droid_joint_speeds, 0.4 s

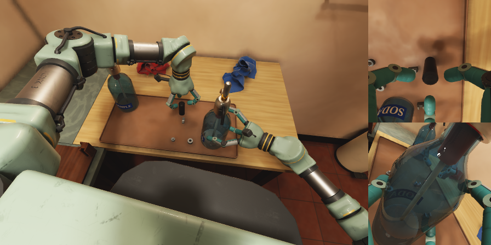R joints 20 37 -45 103 -86 33 -165, 463 -25 924, 35 91 -21, 94 -35 3, 106, tips 0 -72 145, 49 28 148, -47 29 147. L joints 80 27 -99 84 -124 90 62, 542 142 901, 0 0 -100, 87 50 0, 47, tips 0 32 133, 27 -15 133, -27 -15 132. Torso joints 448. Base. Head 14 57. Camera 94 17 1470, 53 13 -84, 25 -97 0

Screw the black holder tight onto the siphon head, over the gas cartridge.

[0.00, 0.00, 0.00, 0.00, 0.00, 0.00, 0.00, 0.36, 0.000, 0.000, 0.000, 0.000, 0.000, 0.000, 0.000, 0.000, 0.000, -0.15, -0.05, -0.01, -0.13, -0.05, -0.13, 0.01, 0.75, 0.000, -0.014, 0.000, -0.018, 0.009, 0.000, 0.015, 0.008, 0.001, 0.000, 0.000, 0.000, 0.000, 0.00, 0.00]
